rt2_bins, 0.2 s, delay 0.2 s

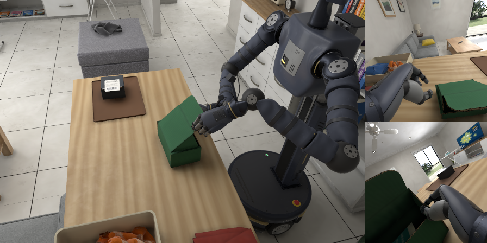R 597 -13 91, 87 45 -22, 49 -85 21, 0, tips 20 43 123, 16 57 127, 6 45 63, -10 43 56, -22 42 51. L 584 216 238, 26 -42 -87, -94 -30 -14, 9, tips 15 -30 124, 15 -65 125, 6 -43 74, -10 -40 66, -22 -39 59. Base. Camera 837 919 927, -20 -72 -67, -97 24 3

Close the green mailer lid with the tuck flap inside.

0 128 128 128 128 128 128 254 128 128 128 128 128 128 128 128 128 128 128 128 128 128 128 135 107 139 142 143 112 231 128 128 128 128 128 128 128 128 128 128 128 128 128 128 128 128 128 128
